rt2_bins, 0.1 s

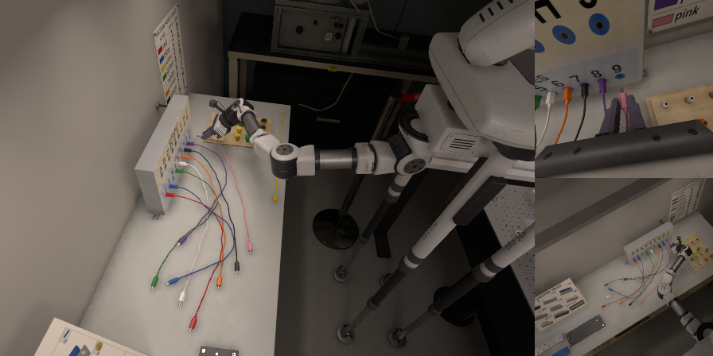R 927 -284 883, 71 0 -71, -1 -100 -1, 15. Base. Camera 645 717 1760, 0 -67 -74, -99 -9 9

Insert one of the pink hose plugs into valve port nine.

0 132 128 125 128 128 128 255 128 128 128
